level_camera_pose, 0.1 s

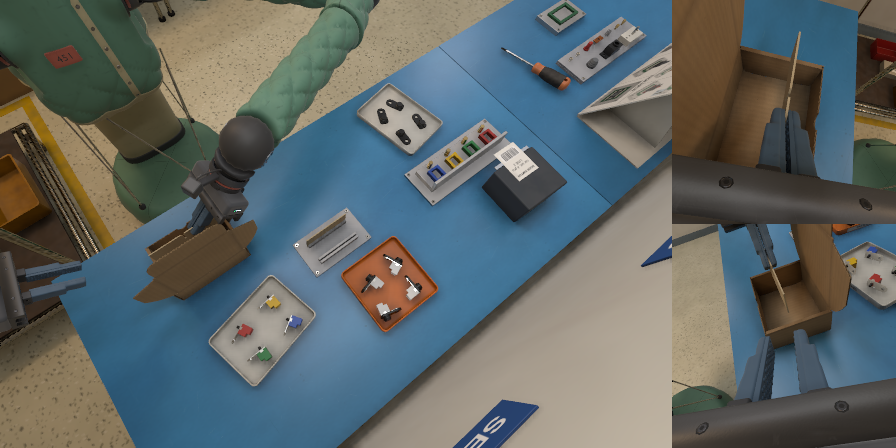R -421 639 150, 77 50 40, 47 0 -88, 20. L -246 682 256, -56 71 -43, -61 0 79, 1. Base. Camera 1692, 3 93 36, 100 -3 0
R395660288577550540547500412020 L439670314444571457439500579001 B500500500

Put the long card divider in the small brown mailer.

R395660287577550540547500412020 L441678313444571457439500579000
